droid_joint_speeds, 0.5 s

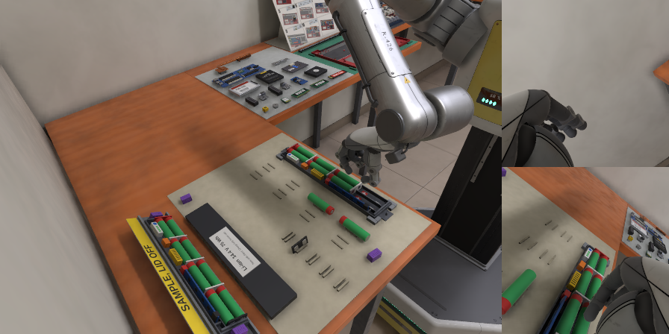R joints 119 39 -118 108 -72 87 -13, 477 -140 47, -1 0 -100, -1 -100 0, 12, tips 17 32 122, 17 73 125, 7 47 80, -11 44 71. L joints 78 72 -36 114 79 -98 56, 624 300 306, 0 0 -100, -100 0 0, 104, tips 9 10 133, 25 -112 135, 6 -113 135, -11 -113 131. Torso joints 602. Base. Camera 930 140 530, -41 -64 -65, -79 61 -10

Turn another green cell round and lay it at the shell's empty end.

[0.09, 0.33, 0.04, 0.27, -0.73, -0.36, -1.10, 0.88, 0.000, 0.000, 0.000, 0.000, -0.002, 0.000, 0.000, 0.000, 0.000, 0.000, 0.000, 0.000, 0.00, 0.00, 0.00, 0.00, 0.00, 0.00, 0.00, 0.00, 0.000, 0.000, 0.000, 0.000, 0.000, 0.000, 0.000, 0.000, 0.000, 0.000, 0.000, 0.000, -0.001, 0.000, 0.000, 0.000]
